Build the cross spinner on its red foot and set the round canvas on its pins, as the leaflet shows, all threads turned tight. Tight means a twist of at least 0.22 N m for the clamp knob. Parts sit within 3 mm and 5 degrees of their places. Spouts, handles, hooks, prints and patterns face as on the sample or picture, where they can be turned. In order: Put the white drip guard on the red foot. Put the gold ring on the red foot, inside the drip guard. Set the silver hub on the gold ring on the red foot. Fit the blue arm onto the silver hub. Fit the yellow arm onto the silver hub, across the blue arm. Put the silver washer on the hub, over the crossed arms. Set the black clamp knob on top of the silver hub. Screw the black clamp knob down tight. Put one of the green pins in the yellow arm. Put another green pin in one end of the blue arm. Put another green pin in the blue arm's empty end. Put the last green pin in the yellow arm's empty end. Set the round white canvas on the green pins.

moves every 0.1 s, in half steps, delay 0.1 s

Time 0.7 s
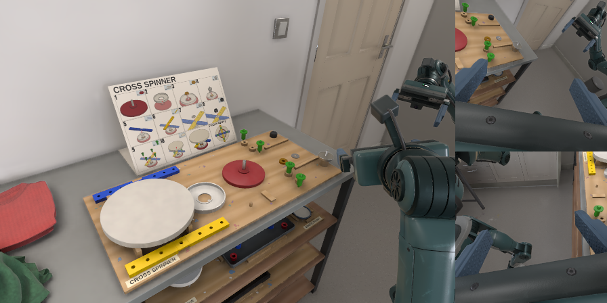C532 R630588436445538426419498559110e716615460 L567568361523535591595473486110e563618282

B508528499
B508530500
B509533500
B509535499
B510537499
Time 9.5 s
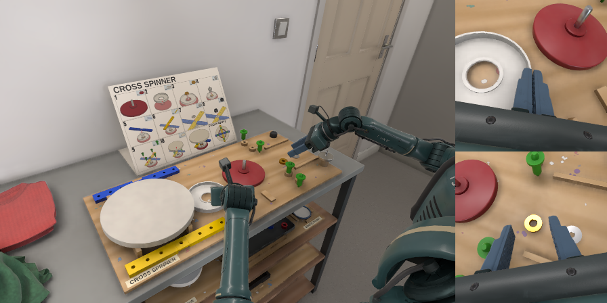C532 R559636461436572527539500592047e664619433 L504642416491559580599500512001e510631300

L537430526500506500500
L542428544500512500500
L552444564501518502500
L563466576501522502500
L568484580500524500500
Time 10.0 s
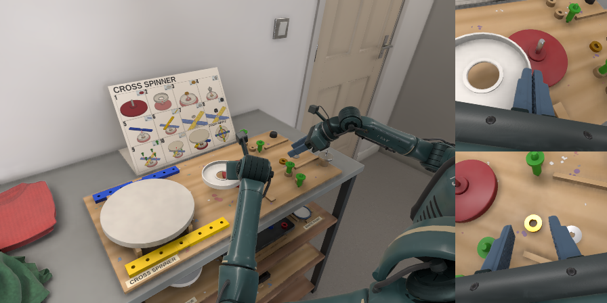C532 R559636461436572527539500592047e664619433 L516626425497559581600500504002e509627314

L564494573500522500500
L550498556500516500500
L533500538500510500500
L515500519501506502500
hold
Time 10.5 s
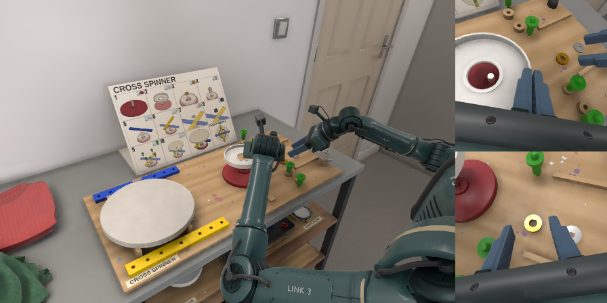C532 R559636461436572527539500592047e664619433 L530624442511559580599500487002e514623331

hold
hold
L500512500
L502526499
L501534497
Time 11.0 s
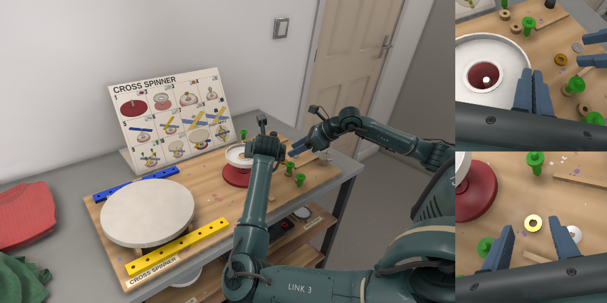C532 R559636461436572527539500592047e664619433 L531626443511559580599500486002e514623331

L499534498
L500536500
L500536500
L500532500
L500526500
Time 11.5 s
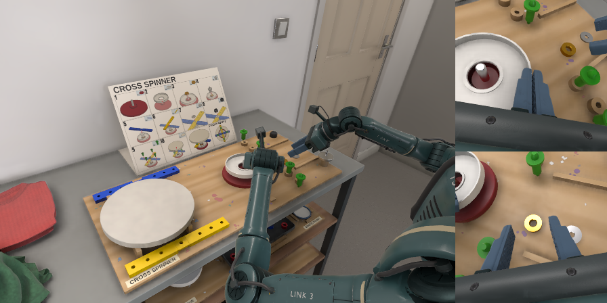C532 R559636461436572527539500592047e664619433 L531635443511559580599500486002e516627328

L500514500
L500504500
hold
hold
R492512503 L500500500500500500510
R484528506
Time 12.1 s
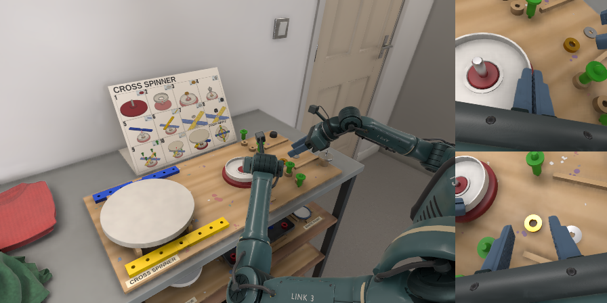C532 R558636462436572527539500592047e664619433 L531638443511559580599500486002e517628327

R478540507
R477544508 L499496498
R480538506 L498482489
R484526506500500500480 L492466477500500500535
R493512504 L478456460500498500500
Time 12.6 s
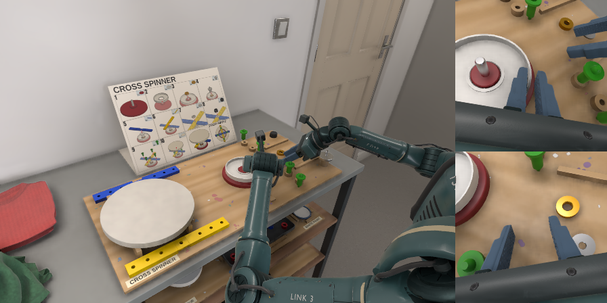C532 R553646463436572527539500592047e660622431 L531635441511559580599500486016e516628327

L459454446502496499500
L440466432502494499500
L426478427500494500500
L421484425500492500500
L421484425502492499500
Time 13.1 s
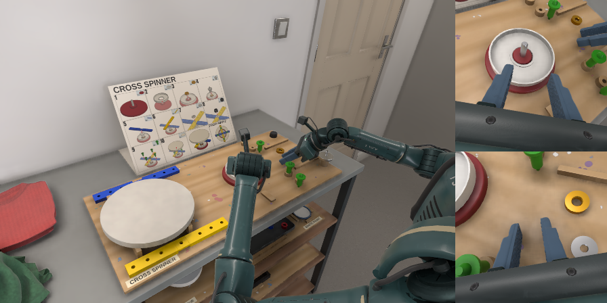C532 R553647464436572527539500592027e659623431 L516626424507558581600500491047e507625314

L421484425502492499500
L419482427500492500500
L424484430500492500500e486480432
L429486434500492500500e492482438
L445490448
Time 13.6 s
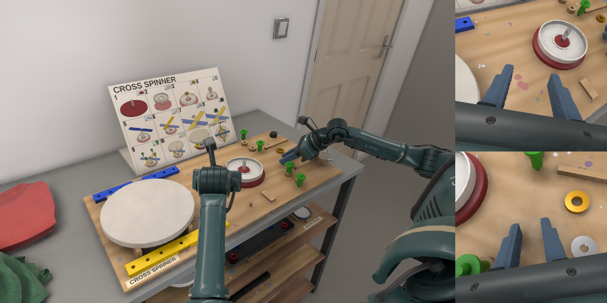C532 R553647464436572527539500592027e659623431 L495621405501557582600500499047e501620293

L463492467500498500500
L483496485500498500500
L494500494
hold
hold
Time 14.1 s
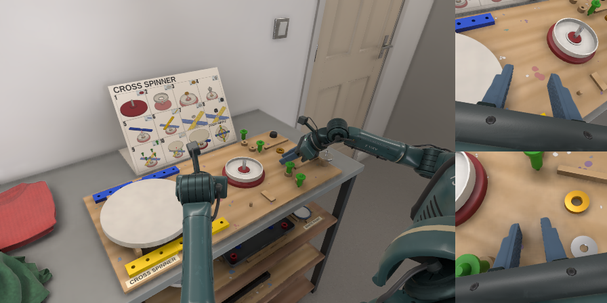C532 R553647464436572527539500592027e659623431 L488620398500557582600500500047e500618285

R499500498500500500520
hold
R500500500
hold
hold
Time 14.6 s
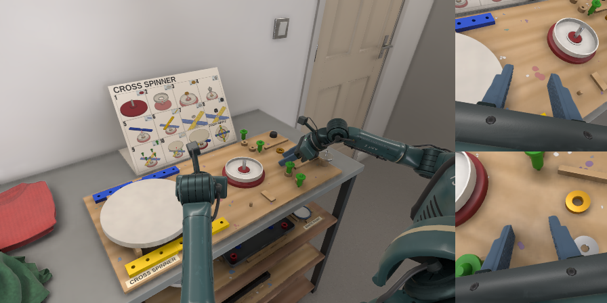C532 R553647464436572527539500592047e659623431 L488620398499557582600500501047e500618285

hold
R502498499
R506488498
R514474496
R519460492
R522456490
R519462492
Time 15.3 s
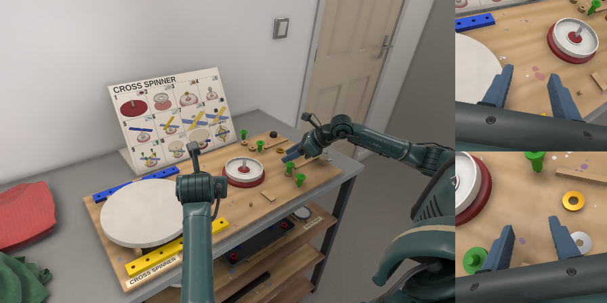C532 R555642463436572527539500592047e661621432 L488620398499557582600500501047e500618285

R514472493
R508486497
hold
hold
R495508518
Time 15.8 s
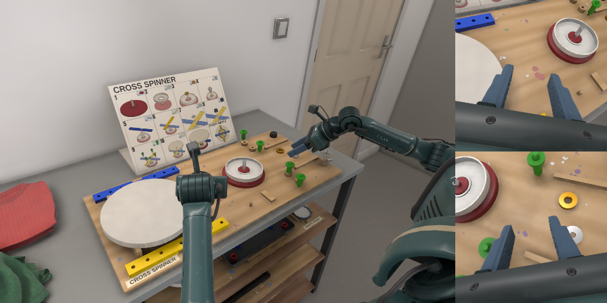C532 R558635461436572527539500592047e664619433 L488620398499557582600500501047e500618285

R490514536
R487522552
R485526563
R484528566
R484530562
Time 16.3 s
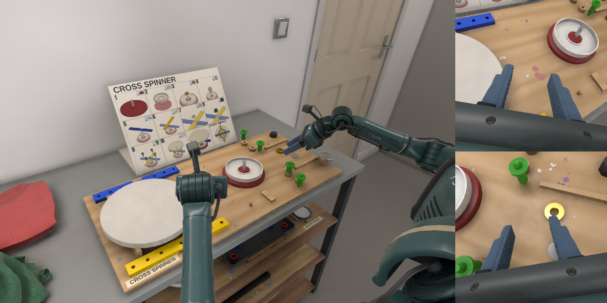C532 R556640472436572527539500592047e660618434 L488620398499557582600500501047e500618285

R484530544
R486526522
R493516507
hold
hold
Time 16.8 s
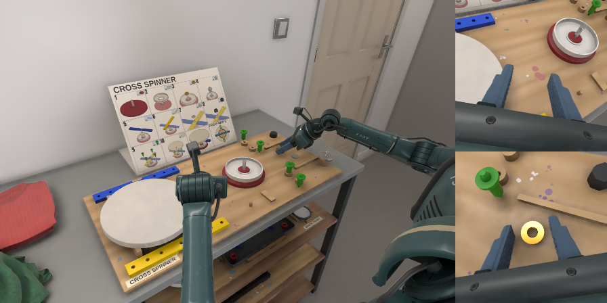C532 R552647481436572527539500592047e654619434 L488620398499557582600500501047e500618285

R500500500500500500480
hold
hold
hold
hold
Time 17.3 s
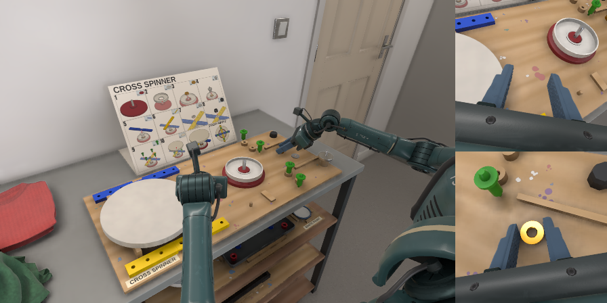C532 R552647481436572527539500592030e654619434 L488620398499557582600500501047e500618285

hold
R500498500500500500496
hold
hold
R500500500
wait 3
R499482498
R497464495
R481452479500496500500 L500500500
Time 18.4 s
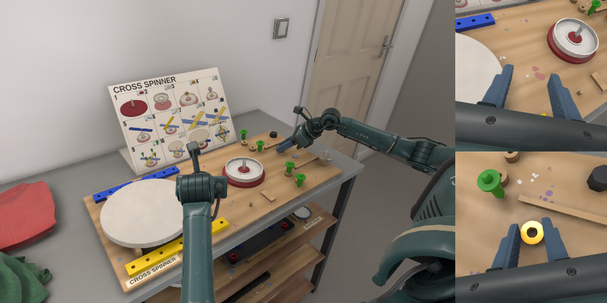C532 R552644481436572527539500592029e654618434 L488620398499557582600500501047e500618285

R462452458500492500500
R445462440500488500500
R437474431500486500500
R432480428500486500500
R431480426500486500500
